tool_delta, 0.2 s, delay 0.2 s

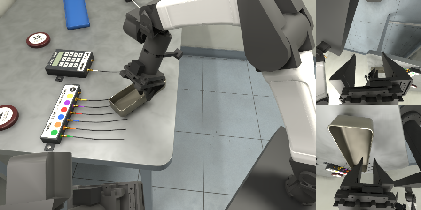R -28 524 434, -35 88 -32, 69 1 -73, 30. L -46 440 55, 36 84 40, -93 37 6, 75. Camera 559, 1 80 60, 100 -1 0

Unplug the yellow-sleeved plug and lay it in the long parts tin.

R505501510500500500500
